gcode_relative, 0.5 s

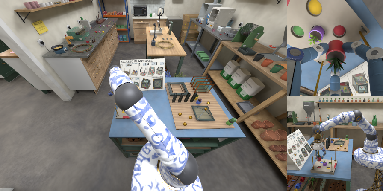R 521 305 1012, 2 -8 -100, 97 24 0, 28, tips 0 -21 146, 20 12 146, -19 11 146. Base. Head 0 49. Camera 18 152 1604, 66 0 -75, 0 -100 0

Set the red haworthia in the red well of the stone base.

G91 G1 X0.3 Y7.9 Z-31.8 A0.2 B-0.4 C0.6 S13.7
